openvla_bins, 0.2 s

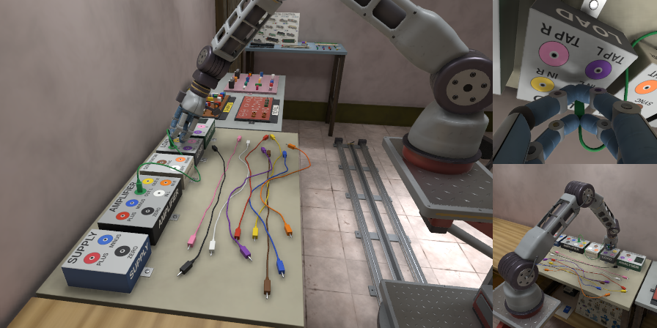R -217 -89 1013, -48 83 29, 32 47 -82, 0, tips 18 -3 146, 18 6 147, -18 13 146, -18 -3 146. Base. Camera 514, 2 -87 -49

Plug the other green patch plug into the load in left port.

128 130 129 128 128 128 0 128 128 128 128 128 128 128 128 128 128 128 128 128 128 128
